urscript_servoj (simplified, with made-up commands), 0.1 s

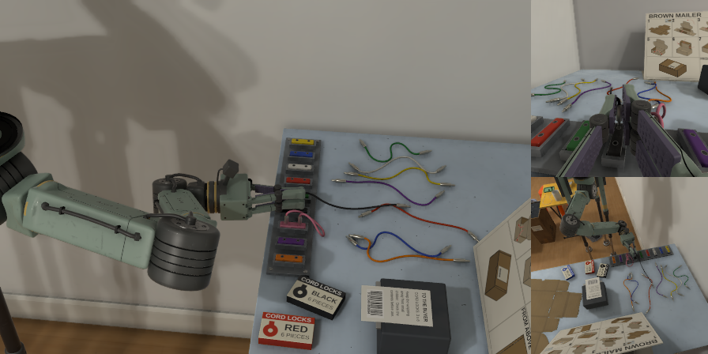R joints 36 94 -123 134 -14 -104 -63, 746 110 59, 100 -7 0, -7 -100 0, 7. Torso joints 602. Base. Camera 575 -969 1015, 8 76 -64, 99 -10 0
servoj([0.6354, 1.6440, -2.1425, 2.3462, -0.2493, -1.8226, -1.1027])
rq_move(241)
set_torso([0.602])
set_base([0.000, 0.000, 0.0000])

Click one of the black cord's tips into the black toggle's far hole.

servoj([0.6279, 1.6297, -2.1628, 2.3317, -0.2649, -1.8242, -1.0941])
rq_move(255)
